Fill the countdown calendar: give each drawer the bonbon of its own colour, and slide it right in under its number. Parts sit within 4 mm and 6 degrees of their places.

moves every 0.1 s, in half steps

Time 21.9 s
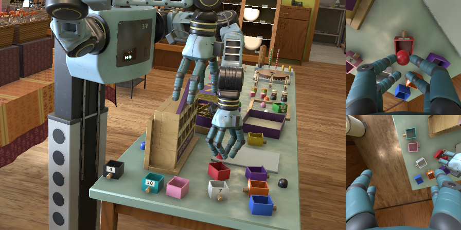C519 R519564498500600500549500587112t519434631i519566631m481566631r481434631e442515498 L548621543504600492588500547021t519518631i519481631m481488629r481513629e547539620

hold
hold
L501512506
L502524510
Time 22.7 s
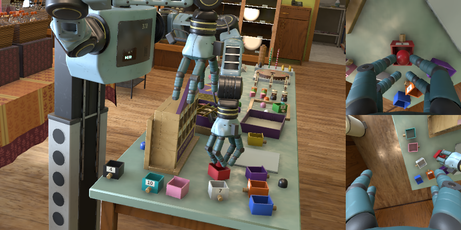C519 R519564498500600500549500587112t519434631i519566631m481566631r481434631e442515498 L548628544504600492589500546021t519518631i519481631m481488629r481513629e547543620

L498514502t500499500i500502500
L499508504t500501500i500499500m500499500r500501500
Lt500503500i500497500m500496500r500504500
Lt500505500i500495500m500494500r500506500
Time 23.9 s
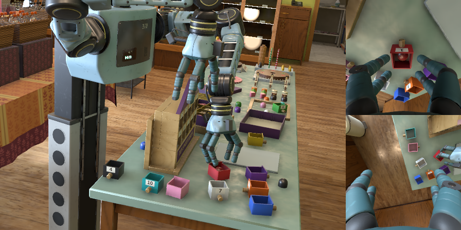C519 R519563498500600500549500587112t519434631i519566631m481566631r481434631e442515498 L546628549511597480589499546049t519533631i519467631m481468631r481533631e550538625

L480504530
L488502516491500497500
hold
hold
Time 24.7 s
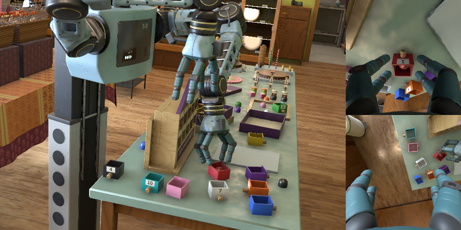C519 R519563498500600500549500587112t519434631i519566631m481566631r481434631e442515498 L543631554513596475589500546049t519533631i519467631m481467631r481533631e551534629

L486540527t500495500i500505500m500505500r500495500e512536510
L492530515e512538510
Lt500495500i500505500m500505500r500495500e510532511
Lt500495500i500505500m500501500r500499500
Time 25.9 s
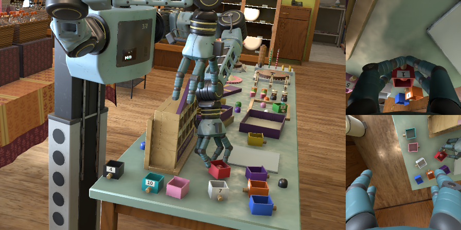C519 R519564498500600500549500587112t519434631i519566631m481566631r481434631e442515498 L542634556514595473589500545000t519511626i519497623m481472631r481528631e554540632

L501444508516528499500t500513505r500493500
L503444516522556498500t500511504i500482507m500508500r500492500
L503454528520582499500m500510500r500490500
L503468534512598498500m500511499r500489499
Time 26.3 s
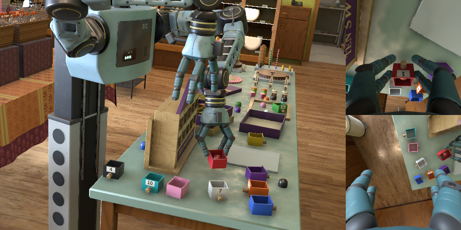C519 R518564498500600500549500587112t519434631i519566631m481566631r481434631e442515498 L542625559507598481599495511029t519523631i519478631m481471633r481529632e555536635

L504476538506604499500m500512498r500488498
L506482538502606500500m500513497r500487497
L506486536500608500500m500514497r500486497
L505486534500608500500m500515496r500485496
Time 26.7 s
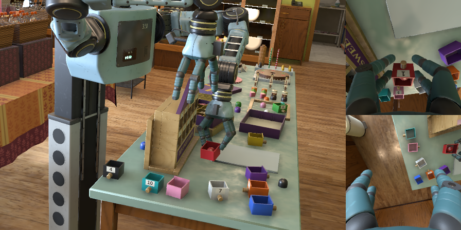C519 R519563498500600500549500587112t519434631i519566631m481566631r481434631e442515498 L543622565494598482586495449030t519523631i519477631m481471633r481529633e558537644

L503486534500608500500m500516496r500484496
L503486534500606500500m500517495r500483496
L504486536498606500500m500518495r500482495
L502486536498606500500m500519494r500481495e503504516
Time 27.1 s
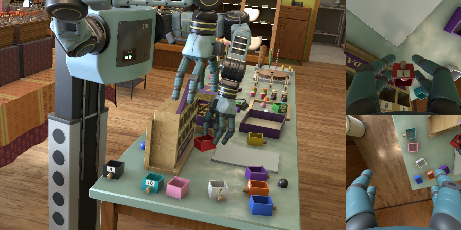C519 R519564498500600500549500587112t519434631i519566631m481566631r481434631e442515498 L544620571484598489538495407030t519523631i519477631m481472632r481528632e559540649

Re505494503 L498486537500604502500m500520494r500480494e501504506
L491488534504592510500m500521493
L484492527507578519500m500522493r500478493
L481498519509554521500
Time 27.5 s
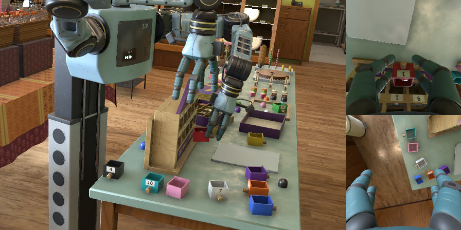C519 R519563498500600500549500587112t519434631i519566631m481566631r481434631e442514498 L542618577474597502485498401030t519523631i519477631m481472632r481528632e560542650

L480500511509532519500m500523492r500477492
L485500507506516511500m500524492r500476492
Lm500525492r500475491
Lm500525491r500474491
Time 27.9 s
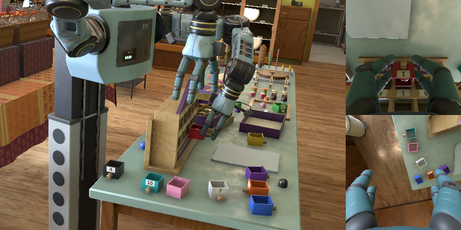C519 R519564498500600500549500587112t519434631i519566631m481566631r481434631e442514498 L540618578469595508475500403030t519523631i519477631m481472632r481528632e559544647

Lm500526491r500473490
Lm500527490
L498500502498498502500m500528490r500472490
L502502502492498515500m500529490r500471489
L504504501484500529500m500530489r500470489
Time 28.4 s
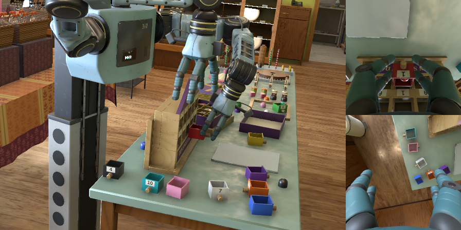C519 R518564498500600500549500587112t519434631i519566631m481566631r481434631e442514498 L540618578464593506475496403030t519523631i519477631m481472632r481528632e559545648

L507504503486500527500r500470488
Lm500531488r500469488
Lm500532488r500468487
Lm500533487r500467487
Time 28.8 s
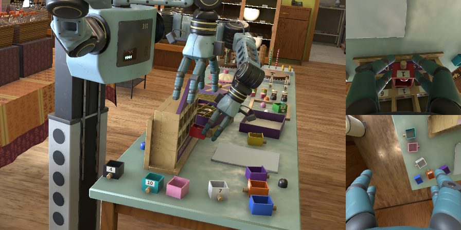C519 R519563498500600500549500587112t519434631i519566631m481566631r481434631e442514498 L540619578455589501476489404030t519523631i519477631m481472632r481528632e560549651

hold
Lm500534486r500466486
Lm500535486r500465486
Lm500536485r500465485
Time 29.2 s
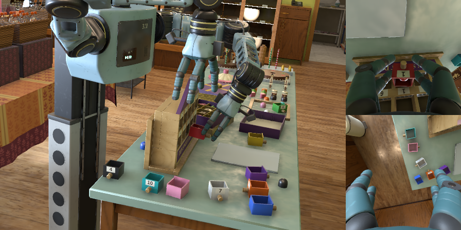C519 R519563498500600500549500587112t519434631i519566631m481566631r481434631e442514498 L540619578455590501476489404030t519523631i519477631m481472632r481528632e560549651

Lr500464485
Lm500537484r500463484
Lm500538484
L496498503502500498500m500538483r500462483
L494496503508500487500m500539483r500461483
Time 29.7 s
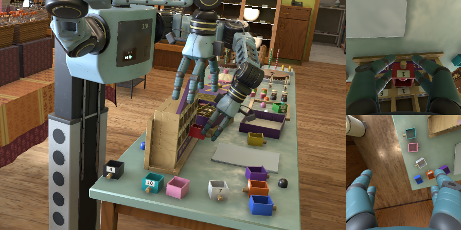C519 R519563498500600500549500587112t519434631i519566631m481566631r481434631e442514498 L540618578456590502476490403030t519523631i519477631m481472632r481528632e560549651

L492494501516500473500m500540482r500460482
L492494501514500475500
Lm500541481r500459481
hold
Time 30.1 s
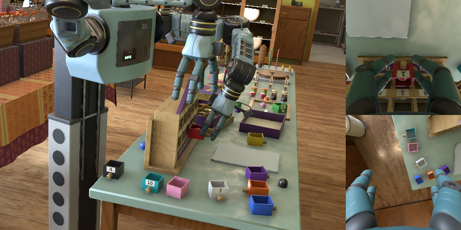C519 R518564498500600500549500587112t519434631i519566631m481566631r481434631e442514498 L539618578467594508475500403030t519523631i519477631m481472632r481528632e559545647

hold
hold
L497498505502500498500
L493496505503498495500
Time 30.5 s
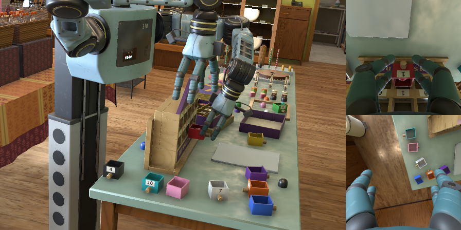C519 R519563498500600500549500587112t519434631i519566631m481566631r481434631e442514498 L539618578468594509475501403030t519523631i519477631m481472632r481528632e559544647

L483496507
L473498508
L465498512
L460500513
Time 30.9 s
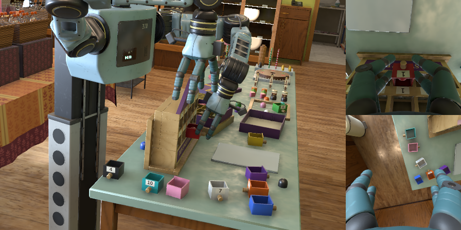C519 R519563498500600500549500587112t519434631i519566631m481566631r481434631e442514498 L535618579470595509476502403030t519523631i519477631m481472632r481528632e559543647

L460500513
L463500512t500507500i500492500m500536484r500464484
L473500508t500519500i500481500m500525490r500475490
L485500507t500526500i500474500m500515495r500485495
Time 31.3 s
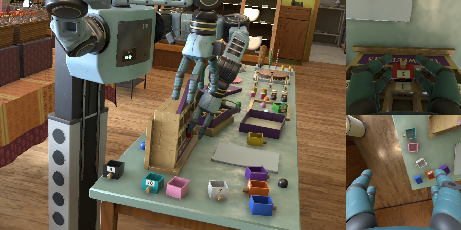C519 R519563498500600500549500587112t519434631i519566631m481566631r481434631e442514498 L529618581470595510476502403051t519534631i519467632m481472631r481528631e559543648

Lt500520500m500511497r500489497
L496500503m500507498r500493498
L498502502m500504499r500497499
L498502502498500502500m500500499r500501500
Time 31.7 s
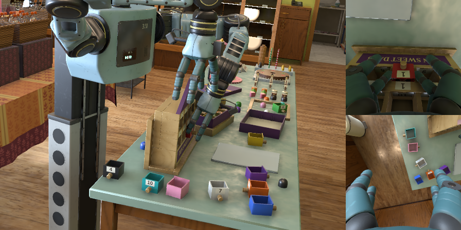C519 R519563498500600500549500587112t519434631i519566631m481566631r481434631e442514498 L528618581469595510476502403082t519550631i519451631m481471631r481530631e559543648

L499502504496500503500m500496500r500504500
L501500504m500492501r500507501
L502498502m500489501r500510501
L504498501t500495500i500505500m500495500r500505500
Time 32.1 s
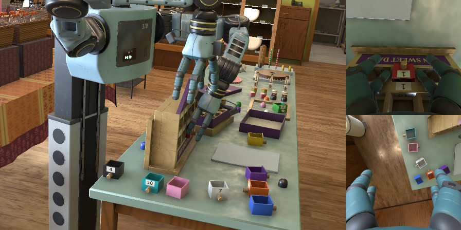C519 R519563498500600500549500587112t519434631i519566631m481566631r481434631e442514498 L529618581468594508476500403083t519550631i519451631m481463632r481537632e559544649

L510496498t500498500i500504500m500501499r500500499
L518496499t500490500i500515500m500519496r500482496
L526496498500504500500t500491500i500508500m500502500r500498500
L529496505500508500500t500494500i500508500m500507499r500493499
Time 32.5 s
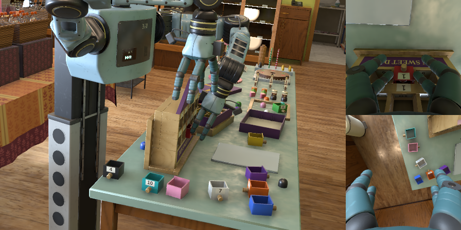C519 R519563498500600500549500587112t519434631i519566631m481566631r481434631e442514498 L532618580468594509475500403063t519540631i519461631m481471630r481529631e560544649

L528498522498516500500t500483498i500523496m500516496r500484496e502496510
L521500541498522500500t500498500i500504500m500499500r500501500
L504500540500518500500t500498500i500499500m500491501r500508501
L488500528r500514502
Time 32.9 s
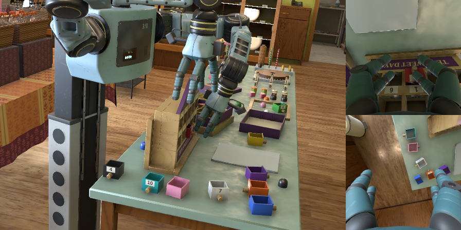C519 R519563498500600500549500587112t519434631i519566631m481566631r481434631e442514498 L535618586469594511465500406051t519535631i519468631m481471630r481529631e560543652

L476500516t500501500m500491501
L471500511
L475500508
L481500507
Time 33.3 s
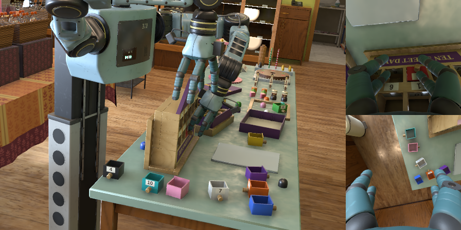C519 R519564498500600500549500587112t519434631i519566631m481566631r481434631e442514498 L531618587469594512464500407054t519535631i519465631m481465631r481535631e560543653

hold
L496500503
L513498490500496500500
L529496479500492500500
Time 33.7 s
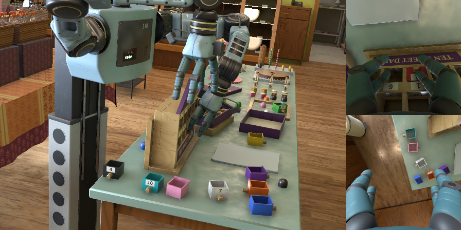C519 R519563498500600500549500587112t519434631i519566631m481566631r481434631e442514498 L532618586469594512466500406054t519535631i519465631m481465631r481535631e560543653

L529496481
hold
L504498497
hold
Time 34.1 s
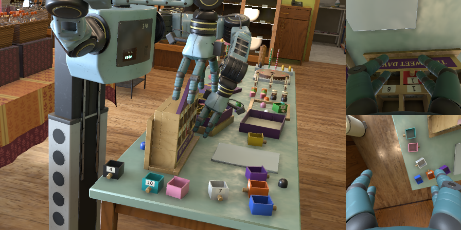C519 R519564498500600500549500587112t519434631i519566631m481566631r481434631e442514498 L535618584469594511468500405054t519535631i519465631m481465631r481535631e560543651

L498498502
L500498502t500495500i500505500m500505500r500495500
L514498498500494500500
L533496489500486500500t500495500i500505500m500505500r500495500
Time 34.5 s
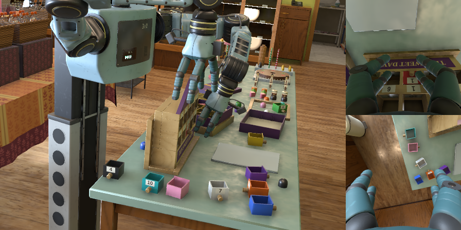C519 R519563498500600500549500587112t519434631i519566631m481566631r481434631e442514498 L536617584468594510470500405047t519531631i519468631m481468631r481532631e560543651

L556498471500462498500t500495500i500505500m500505500r500495500
L572500454498440498500t500499500i500502500m500501500r500498500
L580504442497418496500t500493499i500511498m500510498r500490498
L581506438500406498500t500498500i500503500m500502500r500497500e497504482
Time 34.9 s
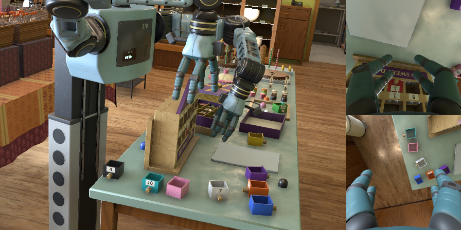C519 R519563498500600500549500587112t519434631i519566631m481566631r481434631e442514498 L549618575468595498506500400036t519526631i519474631m481474630r481526630e560545650

L577508439500398498500t500494499i500509498m500509498r500492498e497502482
L574508441498396500500t500501501i500498501m500498501r500502501e497502484
L570506444496394501500
L570506446494394503500i500496501
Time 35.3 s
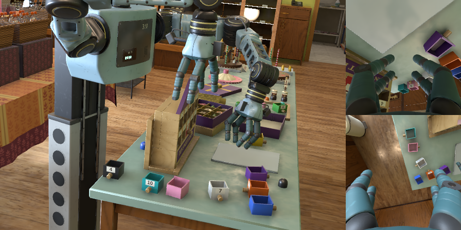C519 R519564498500600500549500587112t519434631i519566631m481566631r481434631e442515498 L562619564474594479564501423035t519526631i519475631m481475631r481525631e559545648

L568506446492394503500t500501500
L568508444488394504500
L568508444485394505500
L570508442482396503500
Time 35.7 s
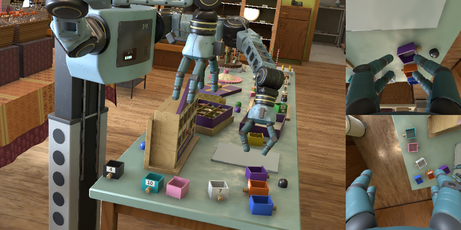C519 R519563498500600500549500587112t519434631i519566631m481566631r481434631e442515498 L574621553491592462597500476037t519526631i519474631m481473631r481526631e559545645

L571506438480396501500
L573506436479400497500
L569506438481412495500
L562504443483428495500
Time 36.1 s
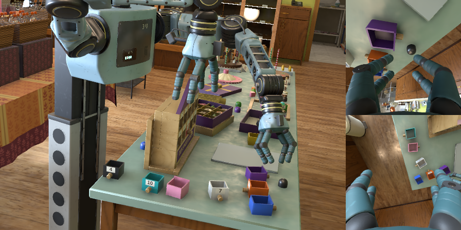C519 R519563498500600500549500587112t519434631i519566631m481566631r481434631e442515498 L588622542516587454594500533037t519526631i519474631m481473631r481527631e556544636

L548502458487448494500
L534502472491466495500
L518500485
hold
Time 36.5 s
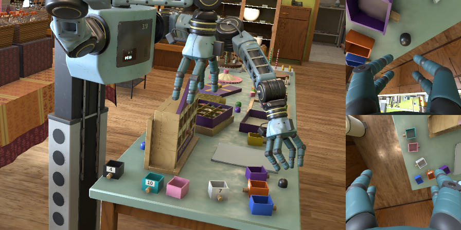C519 R519564498500600500549500587112t519434631i519566631m481566631r481434631e442515498 L594623537526585454586501551037t519526631i519474631m481473631r481527631e552546628

hold
hold
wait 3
L497498505
hold
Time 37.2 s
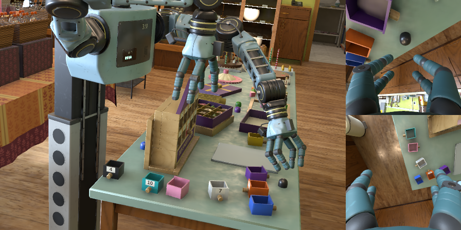C519 R519564498500600500549500587112t519434631i519566631m481566631r481434631e442515498 L594623536527585454586500551037t519526631i519474631m481473631r481527631e552546628

hold
hold
L503516506
L505534505
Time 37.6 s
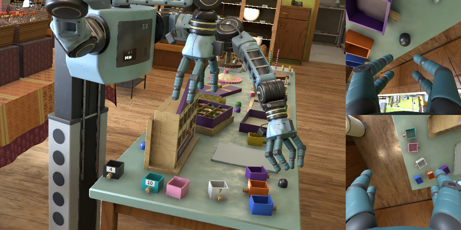C519 R518563498500600500549500587112t519434631i519566631m481566631r481434631e442515498 L594624537527585454586500551037t519526631i519474631m481473631r481527631e552546628

L505550505
L503554506
L501544506
L499528504t500493500i500506500m500506500r500494500
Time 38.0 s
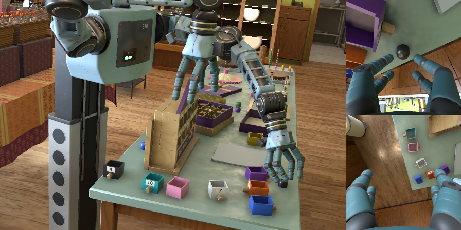C519 R519564498500600500549500587112t519434631i519566631m481566631r481434631e442515498 L595633537527585454586500551037t519526631i519474631m481473631r481526631e551553626

Lt500498499i500503499m500502499r500498499
L497504505t500495498i500508498m500508498r500492498
L499500504t500495500i500505500m500505500r500495500
L499500504t500496501
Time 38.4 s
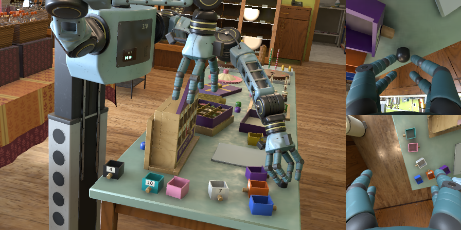C519 R519563498500600500549500587112t519434631i519566631m481566631r481434631e442515498 L595634537527585454586500551023t519520630i519480630m481480630r481520630e551554626

Lt500497501i500503501m500503501r500497501
Lt500501500i500499500m500504500r500496500
Lt500498499i500502499m500502499r500498499
Lt500495498i500507498m500505498r500495498
hold
